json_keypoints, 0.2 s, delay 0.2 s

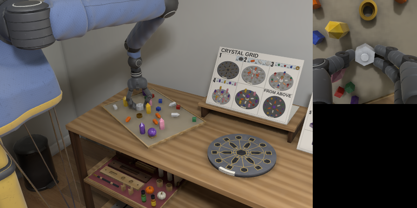R 730 40 37, -1 -1 -100, -68 73 0, 38, tips 0 -31 176, 15 29 178, -15 29 178. Base. Camera -411 -1238 981, 62 62 -48, 68 -73 -7
{"arm": {"points": [731.1, 40.7, 157.1, 750.2, 18.7, 37.1, 710.8, 60.8, 37.0], "thumb": [0.0, -31.0, 176.4], "index": [15.2, 29.0, 177.7], "middle": [-15.2, 29.2, 177.7]}, "base": [0.0, 0.0, 0.000]}

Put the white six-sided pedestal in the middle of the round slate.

{"arm": {"points": [731.1, 40.7, 157.1, 744.4, 24.9, 37.1, 716.4, 54.8, 37.1], "thumb": [0.0, -22.8, 174.4], "index": [15.2, 24.5, 176.9], "middle": [-15.2, 24.7, 176.8]}}
